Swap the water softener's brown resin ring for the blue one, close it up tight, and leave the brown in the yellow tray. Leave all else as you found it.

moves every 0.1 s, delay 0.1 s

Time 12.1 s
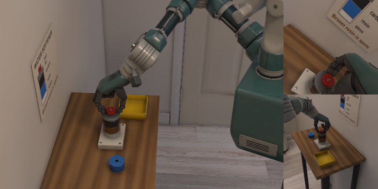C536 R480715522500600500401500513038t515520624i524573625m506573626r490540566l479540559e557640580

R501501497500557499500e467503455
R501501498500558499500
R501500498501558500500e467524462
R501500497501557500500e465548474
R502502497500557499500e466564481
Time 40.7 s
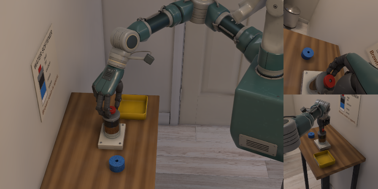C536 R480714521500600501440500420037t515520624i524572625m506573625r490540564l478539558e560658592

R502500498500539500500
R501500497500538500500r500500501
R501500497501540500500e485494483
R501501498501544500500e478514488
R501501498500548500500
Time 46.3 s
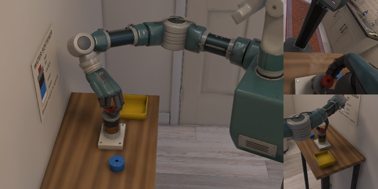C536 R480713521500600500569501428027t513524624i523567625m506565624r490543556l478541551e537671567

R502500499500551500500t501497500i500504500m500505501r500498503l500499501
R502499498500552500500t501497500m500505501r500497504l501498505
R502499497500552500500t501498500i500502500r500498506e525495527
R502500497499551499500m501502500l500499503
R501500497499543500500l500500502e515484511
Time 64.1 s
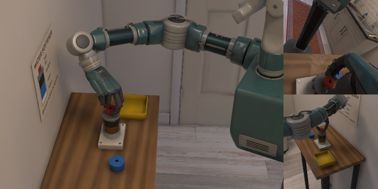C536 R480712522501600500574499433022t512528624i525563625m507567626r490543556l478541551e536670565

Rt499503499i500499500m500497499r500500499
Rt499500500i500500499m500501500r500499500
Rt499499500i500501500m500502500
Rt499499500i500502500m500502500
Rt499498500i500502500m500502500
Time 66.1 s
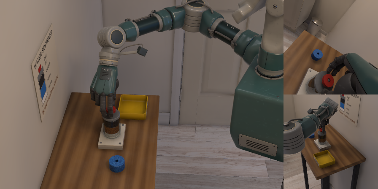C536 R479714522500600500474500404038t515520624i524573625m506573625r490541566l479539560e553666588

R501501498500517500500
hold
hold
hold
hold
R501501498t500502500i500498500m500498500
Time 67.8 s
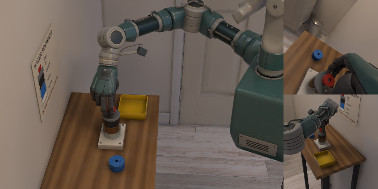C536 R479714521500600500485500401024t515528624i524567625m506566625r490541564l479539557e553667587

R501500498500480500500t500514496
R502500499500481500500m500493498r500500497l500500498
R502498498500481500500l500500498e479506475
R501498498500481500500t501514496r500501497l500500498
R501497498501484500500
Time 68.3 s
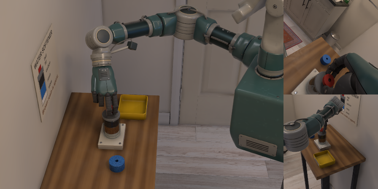C536 R480713521500600499521499402023t515528624i524566625m506566625r490540559l479539554e546670581

R502498498501488500500r500501498l500501498
R502499498501493500500
Rr499501498
R501501499
Rr499501499l500501500
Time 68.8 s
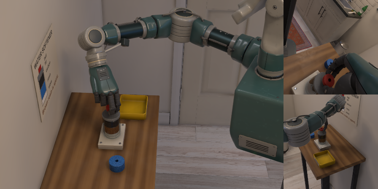C536 R480712521500600500540500408023t515528624i524566625m506566625r490542557l479541551e543670576

R501500498
R501495498t501515496i499492498m500492497r500501500l500501500
R501489499
R500483501500503500500
R498481506500507500500
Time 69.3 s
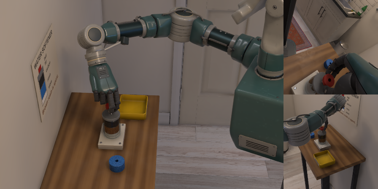C536 R479710521500600500539500408023t515528624i524566625m506566625r490543556l478542551e543669576

R493489515500515500500e499498498
R489502522500523500500e502501504
R489517524501528500500
R490528521501529500500
R491534519501530501500
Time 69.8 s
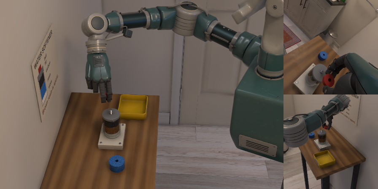C536 R475708530501600500509500400023t515528624i525566625m506566625r490543556l478542551e548666582

R491535518500531501500
R492535517500531501500e507515509
R492535517501530500500
R492534516501528500500
R493535514500525501500
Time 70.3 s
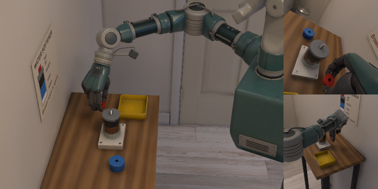C536 R469726541501600500455500411023t515528624i525566625m506566625r490543556l478542551e557671592

R496533508500517501500
R499528503501508500500
R501520499501503500500e488516491
R501512498
R502505498
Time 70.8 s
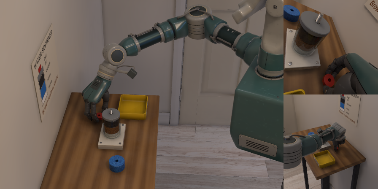C536 R466741546501600500433500426023t515528624i525566625m506566625r490543556l478542551e559676594

R502503498
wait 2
Rt501508498i499496499m500496499
Rt499500500i500499500m500499500
Rt500499500i500501500m500501500
Rt500499500i500502500m500502500
Rt500498500i500503500m500503500
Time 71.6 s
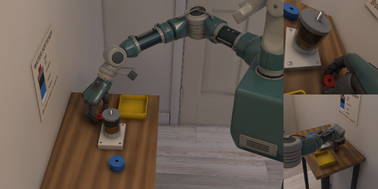C536 R466742546500600500433500426025t515526624i525566625m506566625r490543556l478542551e559676594

Rt500497500i500503500m500503500
Rt500490500i500510500m500510500r500498503l501498502
Rt500482500i500517500m500518500r500497504l501498503
Rt501475499i500524499m500524499r500498506l501498506
Rt501475499i498524499m500523499
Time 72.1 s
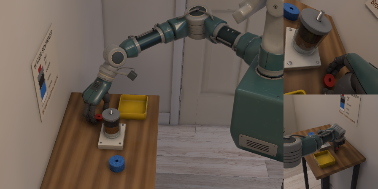C536 R466742546500600500433500426042t515518624i524575625m506576625r490541559l479540553e559676594

Rt501482498i498518498m500518499l500499503
Rt500498500i499503500r500500502l500500502
Rt499507501i501493501r500500502
Rt499509502i501491502m500501501r500500502l501500502
Ri500495501m500501501r500500502
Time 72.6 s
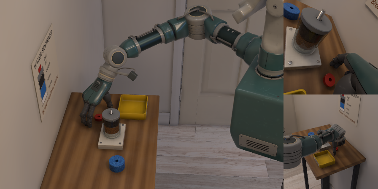C536 R466742546500600500433499426085t515498623i523595624m506599623r490540564l478539558e559676594

Rt500511501i500494501m500493502r500501500l501500500
R502501499t501517500i500491500m500488501r500500497l500500497
Rt501519500i500491501m500487501l501500497
R502498499t501516499i499492500m500488500r500500497
R502493498t500506500i500498500m500492500r500500497l501501497
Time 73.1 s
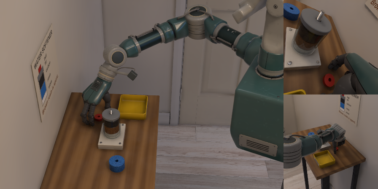C536 R466742546500600500433500426060t515513625i524584626m506591625r490540563l479539557e559676594

R503482495t500496500i500501500m500497500
R505469491t499486500i501506500m500502500r500500505l500501503
R509459484t499485500i500507500m500506500e493484493
R513456477m500505500e495479493
R515455471t500495500l500500502
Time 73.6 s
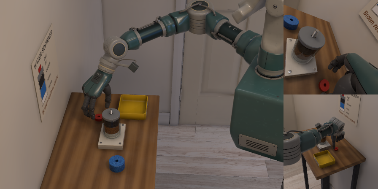C536 R468730543500600500433500426062t515509625i524586626m506587625r490540565l479540558e560669594

R516456470l500499501
R516462470
R517472469e492487490
R516488471
R513504476
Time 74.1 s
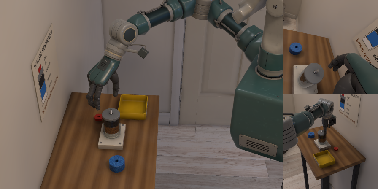C536 R476710528500600500433500426070t515504624i523589626m506589625r490540566l479539560e562655592

R508519485
R504530493
R502531497e489522498
R502524498
R502513498
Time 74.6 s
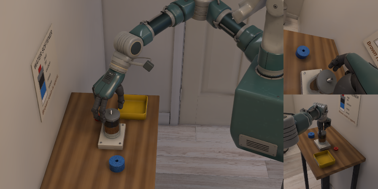C536 R479719522500600500433500426070t515504624i523589626m506589625r490540566l479539560e560656591

R502506498
hold
hold
hold
Rt500505500i500496500m500494500
Rt500511500i500490500m500489500
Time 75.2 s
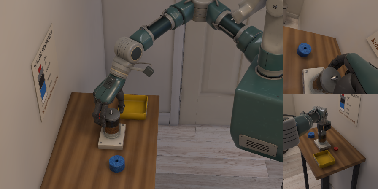C536 R479722522500600500433500426070t515504624i523589626m506589625r490540566l479539560e559658591

Rt500511500i500489500m500488500
Rt500509500i500491500m500495500
Rt500499500i500500499m500499500
Rt501506499i500498499m500497499r500500498l500500499
Rt501513498i500494499m500494498r500500497l500500497
Rt501518497i499492499m500492498l501500497
R501497498t501516498r500500497
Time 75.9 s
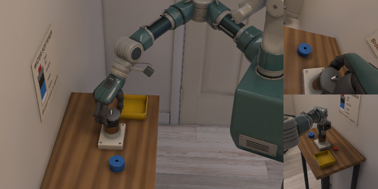C536 R479722522500600500433500426052t515513624i524581625m506580625r490540565l479539558e560658591

R501492498t501517497i499490499m500490498r500500497l501501498
R501483498t501517498l500500498
R501473498r500500497l500500498
R500465498l500500498e496495495
R501462498r500500497l500501498e496493494
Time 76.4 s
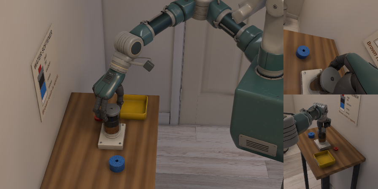C536 R479716522500600500433500426051t515513624i524580625m506579625r490540561l479539555e560655591

R501462497e495495494
R501464498e494497494
R499468498t501518497r500501498l500501498e492497492
R496476498
R488486498
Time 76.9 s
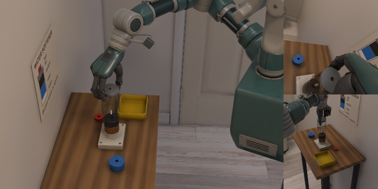C536 R479696522500600500433500426051t515513624i524579625m506579625r490540558l479541552e563647590

R476496498r499502499l500501499
R468508498
R466520498
R472532498
R480543498e476533486
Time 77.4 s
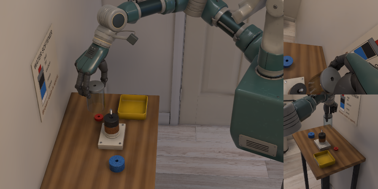C536 R466696521501600500433500425051t515513624i524580625m506579625r490543556l478542550e554650583

R487549498e479534488
R491547498e481535489
R494542498e484533490
R498535498
R500525498
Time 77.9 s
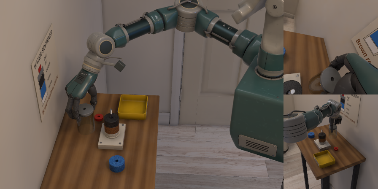C536 R458720521501600500433500426051t515513624i524580625m506579625r490543556l478542550e547662580

R502517498
R502509498
hold
hold
Rt500509500i500495500m500495500
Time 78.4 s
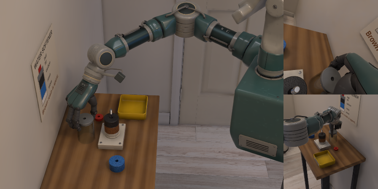C536 R458727521500600500433500426051t515513624i524580625m506579625r490543556l478542550e546666580

Rt501500500i500499500m500499500
Rt500499500i500501500m500501500
Rt500499500i500502500m500502500
Rt500499500i500502500m500502500
Rt500498500i500503500m500503500
Rt500496500i500504500m500504500r500500503l500498503
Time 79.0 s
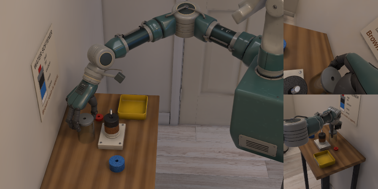C536 R458728521500600500433500426056t515511624i524582625m506581625r490543556l478542550e546667580

Rt500497500m500504500r500499504l500499503
Rr500498507l501498506
Rl501499503
R501498498r500501503
R501493498r500500502l500500502
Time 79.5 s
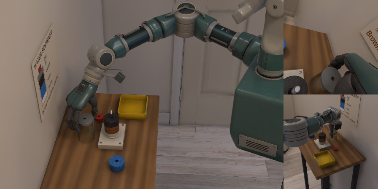C536 R458728521500600500433500426063t515508624i524586625m507586625r490541563l478540556e546667580

R502484498r500500502l500500503
R503475499l500500502
R509472499r500500501l500500502
R519474498r500499501l501500501e503492502
R530479498e509491508
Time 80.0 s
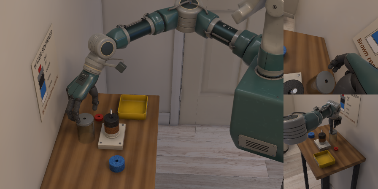C536 R460717521500600500433500426063t515508624i524586625m507586625r490541565l478539559e548662581

R538481498e515491513
R539486498
R533491498
R523503498
R513516498
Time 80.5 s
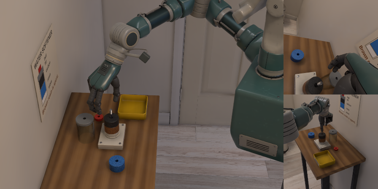C536 R477710521500600500433500426063t515508624i524586625m507586625r490540566l479539559e559653589

R506527497
R502531497e489521498
R502528498
R502520498
R502511498
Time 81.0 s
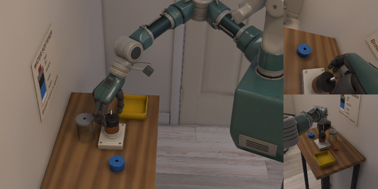C536 R479723521500600500433500426063t515508624i524586625m507586625r490540566l479539559e559657591

hold
R501501498
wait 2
Rt500507500i500494500m500494500
Rt500512500i500488500m500489500
Rt500513500i500488500m500488500
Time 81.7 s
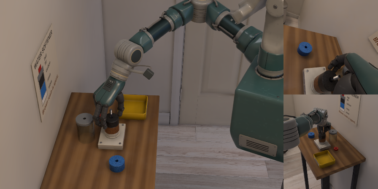C536 R479724521500600500433500426057t515511624i524582625m507583625r490540566l479539559e559658591

Rt500501500i499500500m500499500
Rt500504500i499499500m500499500r500500499
Rt501511498i499496499m500496498r500500497l500500497
Rt501518497i500491499m499491498
Rt501516497r500500497
R501498498t501516497i499490499m500491498r500500497l501501498
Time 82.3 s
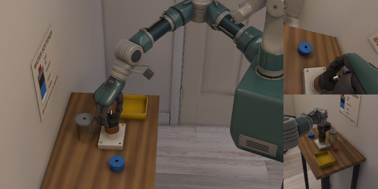C536 R479724521500600500433500426042t515519624i524576625m506576625r490540563l479540557e559658591

R501492498m500491498l501501498
R501483498r500500497l501501498
R501474498t501517497l500500498
R501467498r500501497l500500498e496495495
R501464498
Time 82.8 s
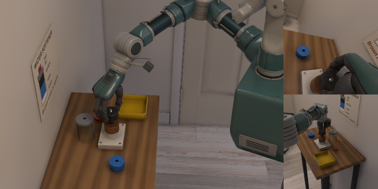C536 R479716521500600500433500426041t515519624i523575626m506575625r490540559l479541554e560656591

R505468498r500501498l500501498
R511476499
R518488500
R525503500r500501499
R529519501e508511510
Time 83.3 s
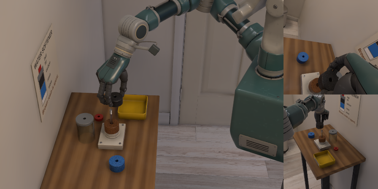C536 R485704522500600500433500426041t515519624i523575626m506575625r490541557l478541552e565649592

R529533500e506515510
R528542500r499501499e503522510
R528546500e502525510
R527545500e502523509
R525543499e500523507
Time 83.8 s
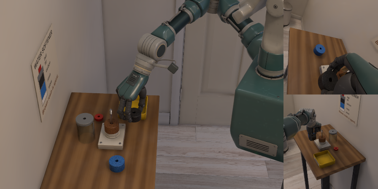C536 R499723523500600500433500426041t515519624i523575626m506575625r490542556l478542551e572653598

R519538498e496523504
R511534497e492523502
R505526497e491522501
R503518497e492518500
R502510497e493510498
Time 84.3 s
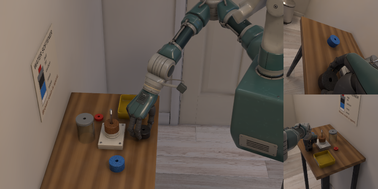C536 R505740524500600500433500426041t515519624i523575626m506575625r490542556l478542551e572661601

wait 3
Rt500513498i499494499m500494499
Rt500504500i500498500m500498500
Rt500499500i500501500m500501500
Rt500499500i500501500m500501500
Rt500499500i500502500m500502500
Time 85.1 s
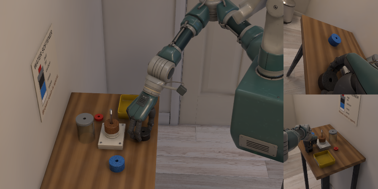C536 R505741524500600500433500426045t515517625i523576626m506577625r490542556l478542551e571662600

Rt500498500i500502500m500502500
Rt500494500i500506500m500505500r500499501l500499501
Rt500492500i500508500m500507500r501497503l500499504
Rt500494500r500499506l500499503
Rr500499505l501498503
Rl501498503
Rr500500502l501499503
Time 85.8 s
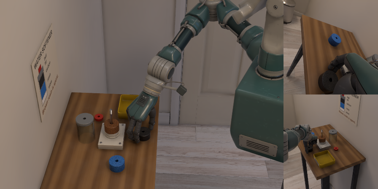C536 R505741524500600500433500426061t515509625i524585626m506584625r490540561l478540555e571662600

Rr500500502
R502496498r500500502l500500502
R502489498r500500502
R499477497r500500502l500500502
R495468497
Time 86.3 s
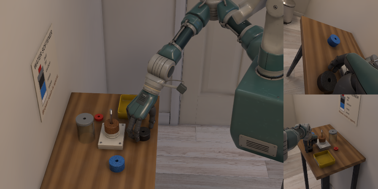C536 R505739524500600500433500426061t515509625i524585626m506585625r490540565l478539559e572660601

R484460496e493491494
R475458496e486492490
R469458495e481496488
R469460495e479500487
R469468495e476503485
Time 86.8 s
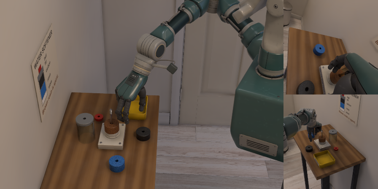C536 R495718523500600500433500426061t515509625i524585626m506585625r490540566l478539560e570652597

R470478495
R474494495
R480509496
R490526497
R498537498
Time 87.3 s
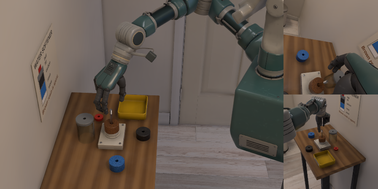C536 R480710521501600500433500425061t515509625i524585626m506585625r490540566l478539560e562652591

R502542498e487527498
R502538498e487526497
R501528498e489522497
R502519498
R501509498
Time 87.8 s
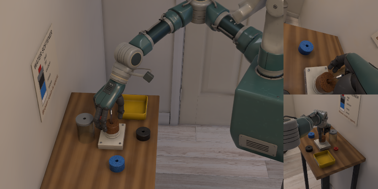C536 R479728521500600500433500426061t515509625i524585626m506585625r490540566l478539560e558659591

hold
hold
R502500498
Rt500502500i500498500m500497500
Rt500508500i500492500m500492500
Rt500511500i500489500m500488500
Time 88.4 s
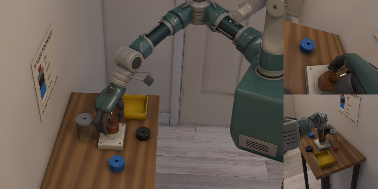C536 R479730521500600500433500426059t515510625i524584626m506583625r490540566l478539560e558660591

Rt500511500i500489500m500489500
Rt500503500i500494500m500495500
Ri500499499m500498499
Rt501509498i500497499m500496498r500501498l501501498
Rt501516497i499494499m500493498r500500497
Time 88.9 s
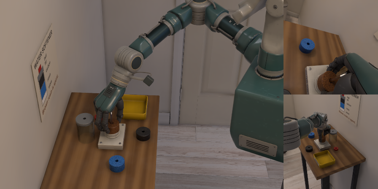C536 R479730521500600500433500426043t515516625i524574625m506575626r490540566l478539560e558660591

R501500498t501517497i499493499m500492498r500500497l501500497
R501495498t501517497i499490499m500489498r500500497l501500497
R501488498t501517497i499490498m500489497r500500497
R501477498r500500497l500500498
R501467498t500512498i499494499m500492498r500500497l500500498
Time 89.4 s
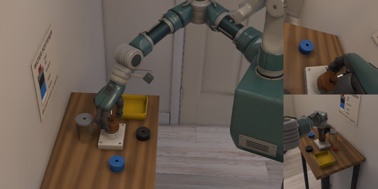C536 R479727521500600500433500426041t515518624i524573625m507574626r490540561l479540555e558659591

R501460498t500514498l500500498e497495496
R501458499t500516498i499493499m500491498r500501497l500501498e498493496
R501462499t500517497i499492498m499490497l500501498e498494496
R502470501t501518496i499491498
R505485507r500501499l500501499
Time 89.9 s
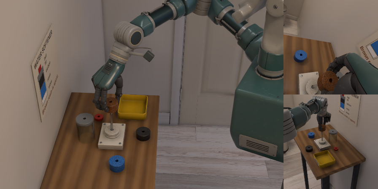C536 R480707521500600500433500426041t515518625i524573625m506574626r490541557l479540552e561651591

R508500515m500490497l500501499
R513514523
R516522530t500515498i499493499m500491498r499501499e512524517
R518528535t500513498i499495499m500493498e516525518
R519530537r499502499e518527518
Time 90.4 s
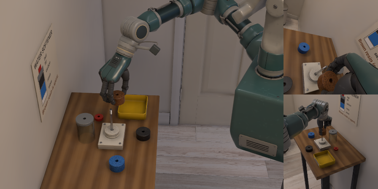C536 R485711534500600500433500426041t515517624i524573625m506574626r490542556l478541551e569654597

R519531537e519528517
R519530537r500501500
R517527533
R515523528
R511516519
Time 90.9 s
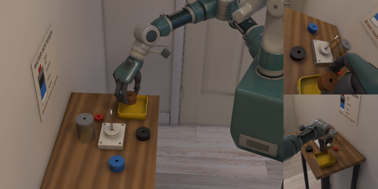C536 R494726554500600500433500426041t515517624i523573625m506574626r490543556l478542551e584665607

R507510511
R503504504
R502502500
hold
hold
R501505499
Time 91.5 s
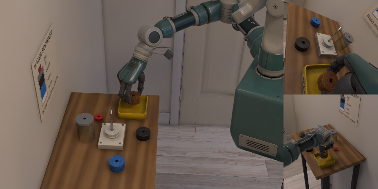C536 R496730559500600500433500426041t515517624i523573625m506574626r490543556l478542551e588669609

R501511500
R501518499e487510497
R501521498
R501518498
R501512498
